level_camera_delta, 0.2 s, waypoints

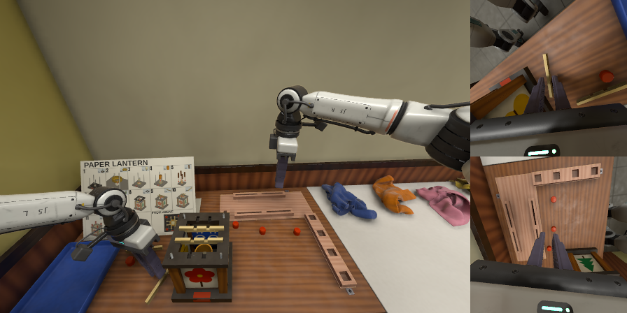R 143 347 438, 0 100 0, -20 0 -98, 18. L -224 526 256, 25 96 -9, -90 27 35, 19. Base. Camera 1373, 0 50 87, 100 0 0

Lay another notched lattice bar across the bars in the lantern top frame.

R500500500 L503515498 B500500500
